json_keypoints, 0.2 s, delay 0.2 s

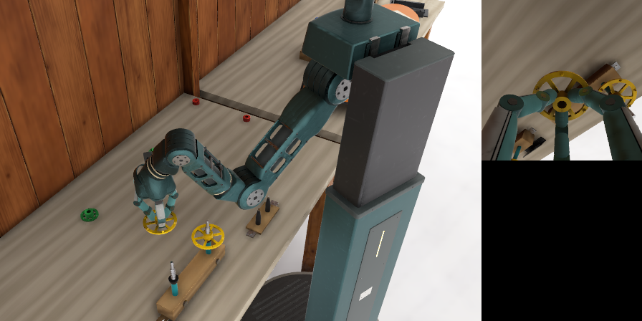R 147 460 972, 0 -1 -100, -74 -67 0, 19, tips 0 -16 152, 15 9 152, -17 10 152. Base. Camera -664 793 1855, 63 -45 -63, -57 -82 1
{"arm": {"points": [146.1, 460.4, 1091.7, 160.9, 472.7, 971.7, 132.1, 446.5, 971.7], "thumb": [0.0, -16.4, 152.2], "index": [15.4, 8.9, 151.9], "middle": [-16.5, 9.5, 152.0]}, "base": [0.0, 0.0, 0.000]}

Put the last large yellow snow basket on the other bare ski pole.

{"arm": {"points": [47.7, 493.5, 1107.0, 56.1, 502.1, 987.0, 39.6, 485.2, 986.9], "thumb": [0.0, -7.9, 148.7], "index": [5.3, 2.8, 146.8], "middle": [-5.4, 3.5, 146.8]}, "base": [0.1, 0.0, 0.001]}
